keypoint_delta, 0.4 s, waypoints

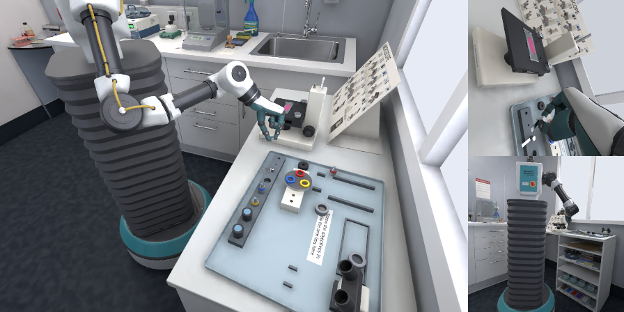R 109 453 628, 10 93 -34, 98 -2 22, 0, tips 15 36 124, 16 58 125, 7 44 66, -10 41 58, -21 40 53. Base. Camera 1382, -2 65 76, 100 3 0

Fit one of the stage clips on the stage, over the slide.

R532447592488500499498499497t502511496i502489496m500501497r500501498l500501498 B500500500
